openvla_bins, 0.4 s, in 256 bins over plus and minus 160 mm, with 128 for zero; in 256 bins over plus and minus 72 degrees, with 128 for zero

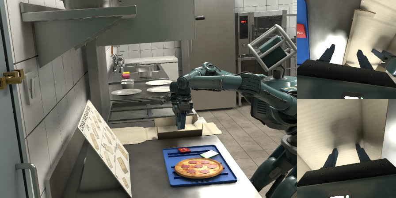R 163 143 1930, 7 97 21, -6 -21 98, 56. L 157 116 1727, -5 93 35, -6 -35 93, 69. Base. Camera 575, -7 -97 -21

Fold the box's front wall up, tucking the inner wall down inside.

149 75 119 128 129 129 153 117 127 134 121 127 130 217 128 128 128
